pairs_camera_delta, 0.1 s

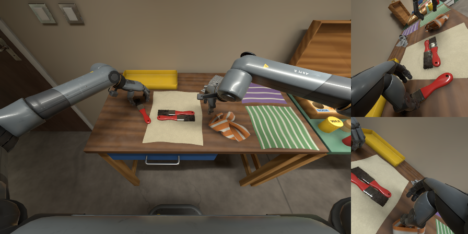R 147 -49 597, 0 61 79, 0 -79 61, 46, tips 17 16 123, 26 79 125, 6 78 124, -15 78 121. L -185 -84 702, 1 61 79, -86 41 -31, 56, tips 17 -11 124, 27 -82 125, 6 -83 124, -16 -83 121. Base. Head 0 52. Camera 1416, 0 -62 -79

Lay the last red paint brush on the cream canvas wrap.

R: position x=+0 y=+0 z=+0 grip=+1 thumb thumb_x=+0 thumb_y=+0 thumb_z=+0 index index_x=+0 index_y=+0 index_z=+0 middle middle_x=+0 middle_y=+0 middle_z=+0 ring ring_x=+0 ring_y=+0 ring_z=+0 | L: position x=-3 y=+7 z=+8 rotation rx=-0.1 ry=+0.3 rz=+0.4 grip=-1 thumb thumb_x=+0 thumb_y=-1 thumb_z=+0 index index_x=+0 index_y=+0 index_z=+0 middle middle_x=+0 middle_y=+0 middle_z=+0 ring ring_x=+0 ring_y=+0 ring_z=+0 | base forward=+0 left=+0 turn_left=+0.0 | head pan=+0.1 tilt=-0.1
